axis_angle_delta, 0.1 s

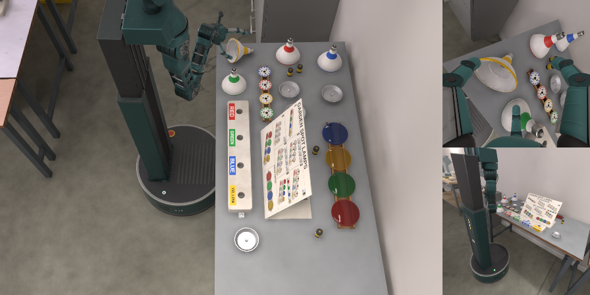R 296 311 142, 65 24 -72, 54 -81 22, 135, tips 0 -76 153, 66 38 153, -65 38 153. Base. Camera 349 -1113 1741, -5 47 -88, 100 5 -3

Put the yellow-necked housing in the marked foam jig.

position: -2.5 -0.4 -2.9; rotation: -0.02 -0.95 0.32 14.0; gripper: 13.5; thumb: 0.0 0.0 0.0; index: 0.0 0.0 0.0; middle: 0.0 0.0 0.0
base: 0.0 0.0 0.0
